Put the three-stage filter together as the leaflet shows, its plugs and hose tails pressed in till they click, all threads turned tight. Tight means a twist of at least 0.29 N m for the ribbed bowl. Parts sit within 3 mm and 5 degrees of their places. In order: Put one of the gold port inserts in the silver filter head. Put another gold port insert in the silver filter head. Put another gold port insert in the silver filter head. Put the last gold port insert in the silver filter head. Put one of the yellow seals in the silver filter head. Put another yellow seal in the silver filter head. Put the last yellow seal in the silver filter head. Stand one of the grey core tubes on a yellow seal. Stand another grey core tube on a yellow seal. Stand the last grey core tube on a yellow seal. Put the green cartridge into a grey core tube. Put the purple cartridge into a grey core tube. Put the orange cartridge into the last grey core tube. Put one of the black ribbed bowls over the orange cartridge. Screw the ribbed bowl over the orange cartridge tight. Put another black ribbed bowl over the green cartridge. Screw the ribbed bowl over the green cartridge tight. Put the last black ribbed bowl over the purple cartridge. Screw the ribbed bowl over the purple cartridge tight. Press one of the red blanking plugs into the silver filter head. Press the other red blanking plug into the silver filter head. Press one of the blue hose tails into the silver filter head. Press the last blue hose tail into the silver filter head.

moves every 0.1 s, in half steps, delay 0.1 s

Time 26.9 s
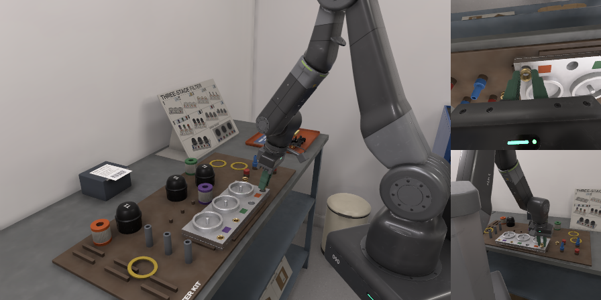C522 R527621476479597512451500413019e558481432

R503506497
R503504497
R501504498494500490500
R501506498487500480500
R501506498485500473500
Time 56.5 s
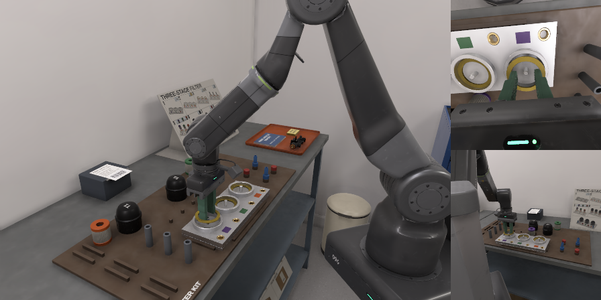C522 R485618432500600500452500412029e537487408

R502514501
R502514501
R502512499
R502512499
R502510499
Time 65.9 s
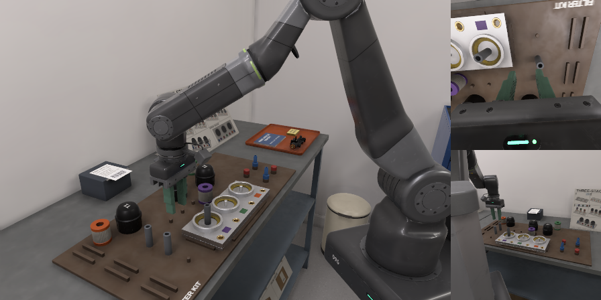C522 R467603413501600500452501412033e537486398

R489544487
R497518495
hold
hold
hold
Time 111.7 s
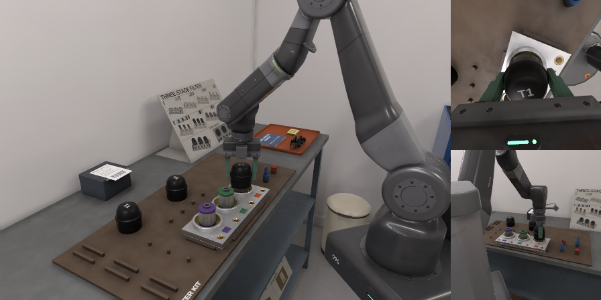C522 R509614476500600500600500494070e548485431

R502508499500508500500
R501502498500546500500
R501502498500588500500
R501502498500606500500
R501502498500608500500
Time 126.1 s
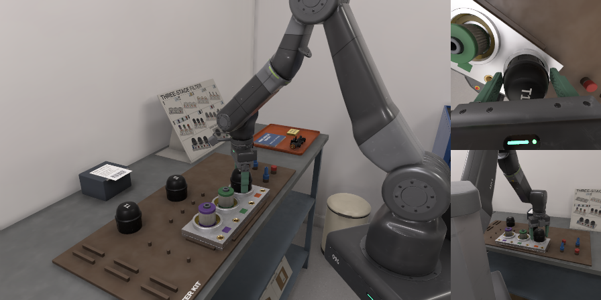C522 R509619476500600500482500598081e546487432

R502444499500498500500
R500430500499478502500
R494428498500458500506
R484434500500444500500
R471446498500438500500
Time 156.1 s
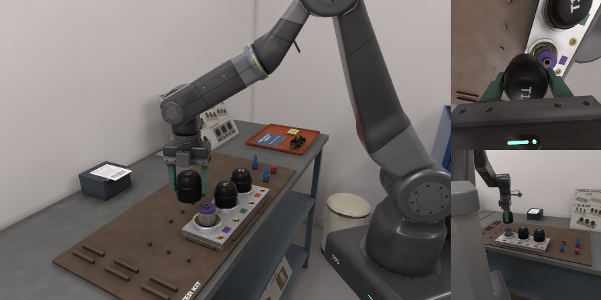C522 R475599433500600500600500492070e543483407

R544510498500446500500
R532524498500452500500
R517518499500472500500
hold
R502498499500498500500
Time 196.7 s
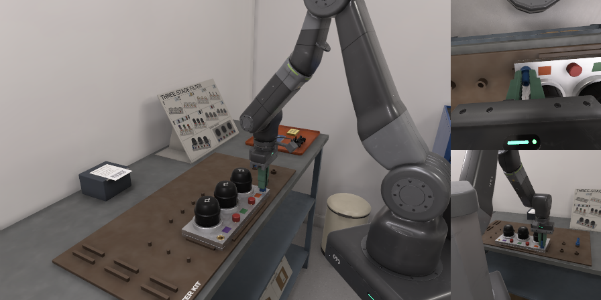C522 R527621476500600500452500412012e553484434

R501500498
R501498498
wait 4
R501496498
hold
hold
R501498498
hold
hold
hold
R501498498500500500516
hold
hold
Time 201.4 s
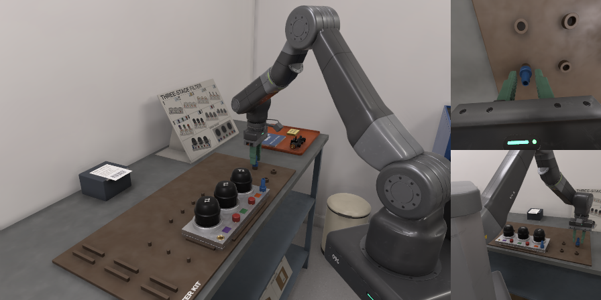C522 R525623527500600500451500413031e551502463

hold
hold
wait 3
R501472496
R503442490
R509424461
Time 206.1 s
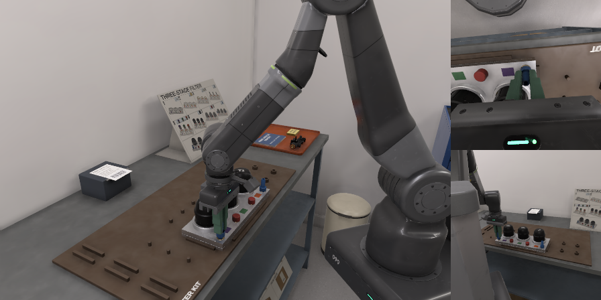C522 R494619417500600500451500413012e542483400

R502514501
R502520499
hold
hold
R502510501
R502502501
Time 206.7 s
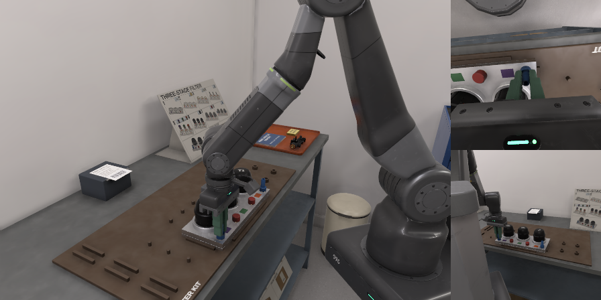C522 R494620417500600500451500413012e540484400

R502500499
R502498499
hold
R502496501
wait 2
R502498499
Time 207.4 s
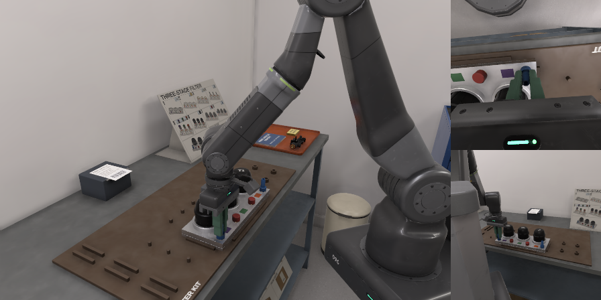C522 R494620417500600500451500413012e541484400

hold
hold
hold
R502498501500500500516
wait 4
R502500499
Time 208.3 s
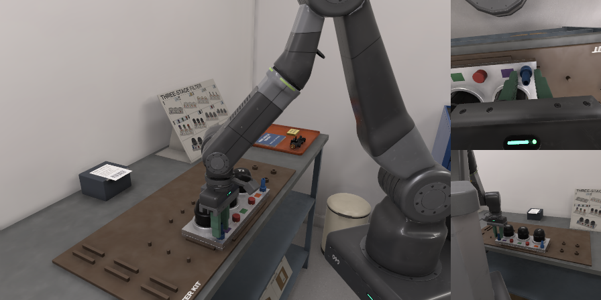C522 R494620417500600500451500413028e541484400

R502490499
R502466499
R501438502
R506412510
R510398524500500500540
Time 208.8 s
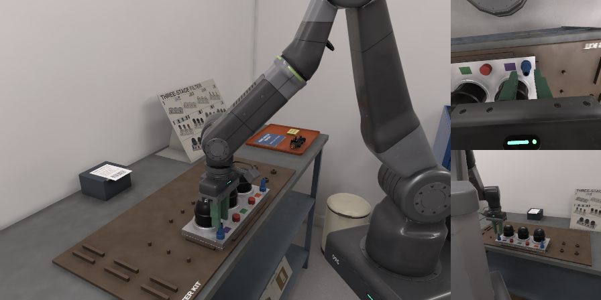C522 R494611418500600500451500413028e547480400

R513402543500500500540
R516422554500500500540
R513454549500500500540
R511482536500500500540
R506496516501500498532
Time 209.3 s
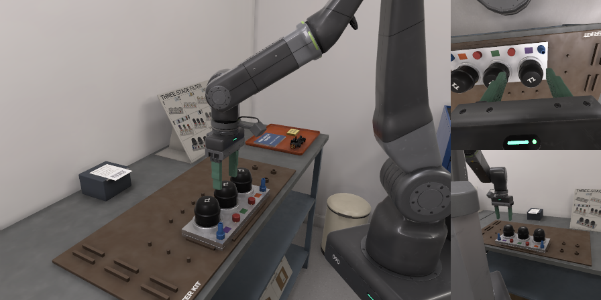C522 R497591430499600500451499413068e564473403

hold
R501500498
hold
hold
hold
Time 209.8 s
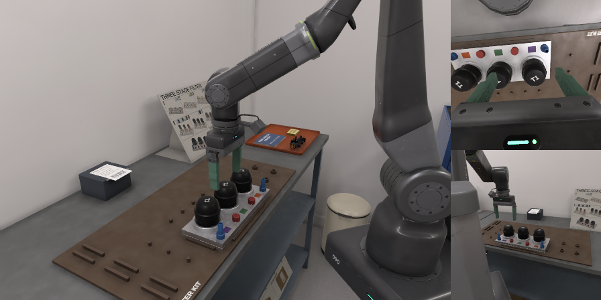C522 R498590431500600500451500413100e564473404

hold
hold
hold
hold
hold
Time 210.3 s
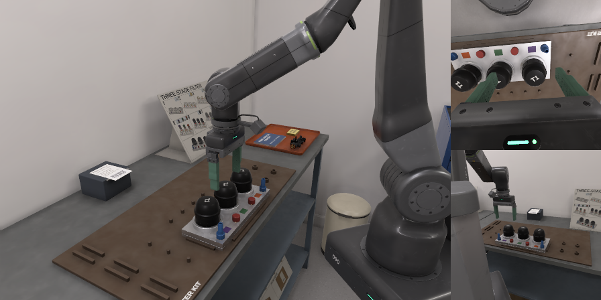C522 R498590431500600500451500413100e564473404

done
